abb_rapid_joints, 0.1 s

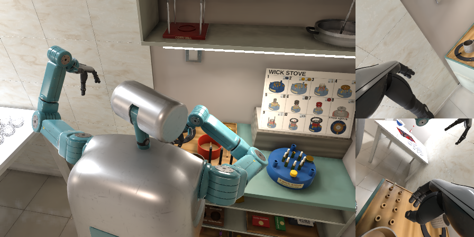R joints 66 22 -55 121 68 -85 4, 383 12 150, 0 -1 -100, 19 98 -1, 20, tips 15 29 125, 24 64 126, 6 64 126. L joints 68 67 -3 107 73 -116 18, 432 449 357, 0 0 -100, -100 0 0, 96, tips 15 12 123, 21 -106 124, 4 -106 125. Torso joints 271. Base. Camera -368 -271 940, 74 26 -62, 32 -95 -2
T_ROB_R: MoveAbsJ [66.2,21.6,-55.3,120.7,68.4,-85.3,4.3], vmax, fine, tool0;
T_ROB_R: g_MoveTo 20.4;
T_ROB_R: Set_thumb [15.5,29.0,124.7];
T_ROB_R: Set_index [24.2,64.5,125.8];
T_ROB_R: Set_middle [6.1,64.2,125.9];
T_ROB_L: MoveAbsJ [68.1,66.5,-2.5,106.7,73.5,-115.5,18.0], vmax, fine, tool0;
T_ROB_L: g_MoveTo 96.0;
T_ROB_L: Set_thumb [15.2,11.9,123.1];
T_ROB_L: Set_index [21.2,-105.6,124.3];
T_ROB_L: Set_middle [4.1,-106.2,125.3];
Set_torso [270.6];
Set_base [0.0,0.0,0.0];

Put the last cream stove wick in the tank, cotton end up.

T_ROB_R: MoveAbsJ [64.7,14.7,-61.3,120.2,61.0,-84.1,8.4], vmax, fine, tool0;
T_ROB_R: Set_thumb [15.4,28.8,124.7];
T_ROB_R: Set_middle [6.0,64.3,125.9];
T_ROB_L: MoveAbsJ [68.0,66.5,-2.4,106.7,73.5,-115.5,18.1], vmax, fine, tool0;
Set_base [-0.1,-0.2,0.0];
